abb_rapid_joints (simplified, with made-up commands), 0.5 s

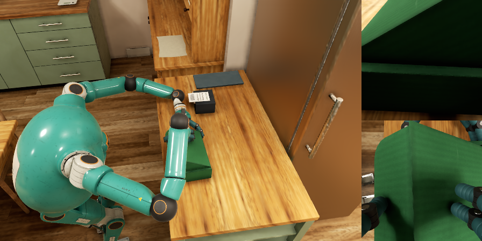R joints 87 71 -28 114 102 -92 74, 483 -158 987, 13 41 -90, 98 -19 5, 71, tips 0 -46 145, 12 44 147, -12 40 146. L joints 91 43 -58 79 131 -54 22, 543 -82 890, -17 -90 -41, -98 19 0, 126, tips 0 85 138, 12 -83 140, -12 -80 142. Torso joints 377. Base. Camera 227 -905 1898, 24 67 -71, 93 -36 -3
T_ROB_R: MoveAbsJ [87.5,71.4,-28.5,113.6,101.8,-92.2,74.2], v10, fine, tool0;
T_ROB_R: g_MoveTo 71.0;
T_ROB_R: Set_thumb [0.0,-46.3,145.1];
T_ROB_R: Set_index [11.5,43.7,146.6];
T_ROB_R: Set_middle [-11.5,39.9,146.3];
T_ROB_L: MoveAbsJ [90.8,43.3,-57.6,79.0,130.8,-54.3,21.8], v10, fine, tool0;
T_ROB_L: g_MoveTo 126.1;
T_ROB_L: Set_thumb [0.0,85.3,138.4];
T_ROB_L: Set_index [11.5,-82.7,140.0];
T_ROB_L: Set_middle [-11.5,-80.0,142.2];
Set_torso [377.0];
Set_base [0.0,0.0,0.0];

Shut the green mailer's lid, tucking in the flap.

T_ROB_R: MoveAbsJ [92.2,67.6,-34.8,110.3,95.4,-97.1,74.1], v60, fine, tool0;
T_ROB_R: g_MoveTo 70.4;
T_ROB_R: Set_thumb [0.0,-44.5,146.1];
T_ROB_R: Set_index [11.5,44.2,146.5];
T_ROB_R: Set_middle [-11.5,43.6,146.6];
T_ROB_L: MoveAbsJ [90.7,43.3,-57.6,79.1,130.7,-54.1,21.9], v10, fine, tool0;
T_ROB_L: Set_thumb [0.0,64.8,147.4];
T_ROB_L: Set_index [11.5,-72.6,145.0];
T_ROB_L: Set_middle [-11.5,-55.1,150.4];
Set_base [0.1,0.2,0.0];
